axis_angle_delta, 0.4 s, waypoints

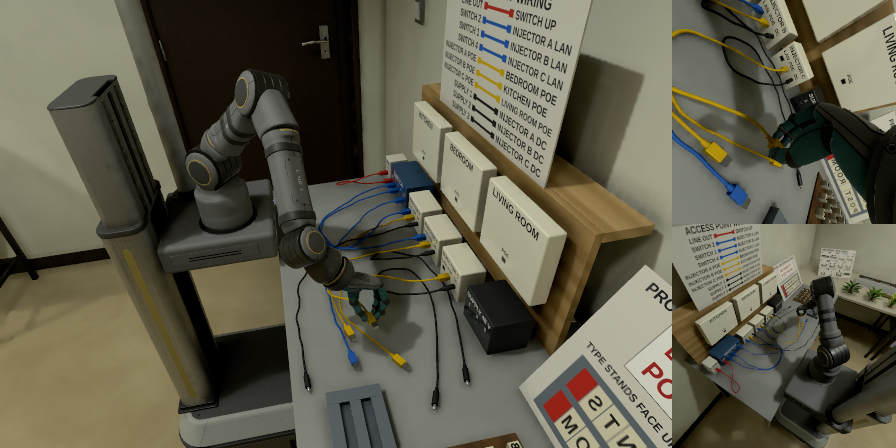R 347 -380 828, 5 -23 -97, 98 21 0, 9, tips 13 28 104, 20 50 105, 6 50 105. Base. Camera 231 -940 1455, 9 81 -58, 98 -16 -7

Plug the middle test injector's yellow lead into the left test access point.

position: -1.3 10.3 0.2; rotation: 0.11 0.16 0.98 3.3; gripper: 0.0; thumb: 0.2 1.7 -0.6; index: -0.1 -0.7 -0.3; middle: -0.1 -0.8 -0.4
base: 0.0 0.0 0.0
